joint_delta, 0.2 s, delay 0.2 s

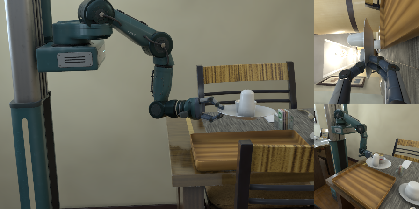R joints 45 -68 110 77 -129 99 6, 558 -119 99, 89 -46 8, 7 -3 -100, 0, tips 0 -2 120, 10 12 122, -10 12 121. Torso joints 767. Camera 350 -1763 495, 0 98 -22, 100 -1 -4

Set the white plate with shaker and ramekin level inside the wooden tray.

R567618512407355455440500t500524481i500482492m500484493
